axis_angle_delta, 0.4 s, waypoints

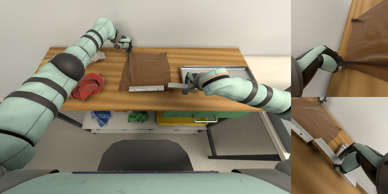R 426 -198 900, 3 0 -100, 100 1 3, 21, tips 12 22 104, 12 56 105, 4 56 104. L 703 105 871, 2 -2 -100, -70 72 -3, 0, tips 12 -36 103, 18 -47 105, 3 -46 104. Base. Head 0 55. Camera 127 -1 1355, 47 0 -88, 0 -100 0

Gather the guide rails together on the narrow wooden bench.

right position: 1.0 13.7 -0.4; rotation: 0.21 0.14 0.97 0.5; gripper: 0.6; thumb: 0.2 3.2 -1.4; index: 0.4 -2.3 -1.0; middle: 0.1 -0.8 -0.3
left position: 0.0 0.1 0.0; rotation: -0.93 -0.35 -0.04 0.1; thumb: 0.1 -1.0 -0.4; index: -0.1 0.7 -0.3; middle: 0.0 0.1 -0.1
base: 0.0 0.0 0.0
head: -0.2 0.0
